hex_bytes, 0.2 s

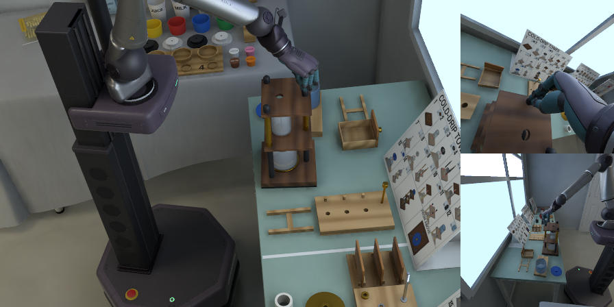R 91 1161 1363, 1 100 0, 93 -1 -36, 0, tips 15 42 124, 25 48 125, 6 49 123, -10 41 61, -21 40 55. Base. Camera 1490, -7 72 69, 99 10 0

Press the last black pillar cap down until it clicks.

7F87FA809800800800FFF8008008008008008008008008008008008007F97FD80C800800800
